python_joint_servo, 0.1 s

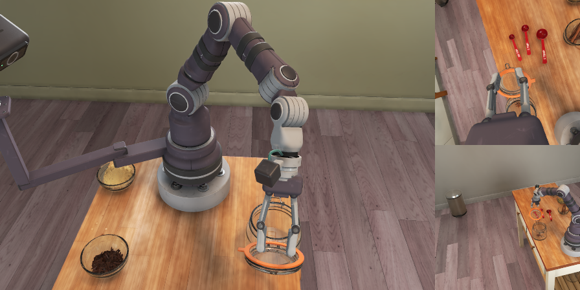R joints -42 24 -31 97 12 39 37, 339 25 188, 43 -25 -86, -50 -86 0, 30. Camera 637 -172 647, -73 27 -62, 35 94 -2
arm.servo_j([-0.735, 0.427, -0.542, 1.699, 0.202, 0.683, 0.645])
arm.gripper.move(0.030)

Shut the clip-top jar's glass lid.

arm.servo_j([-0.607, 0.543, -0.520, 1.619, 0.083, 0.648, 0.658])
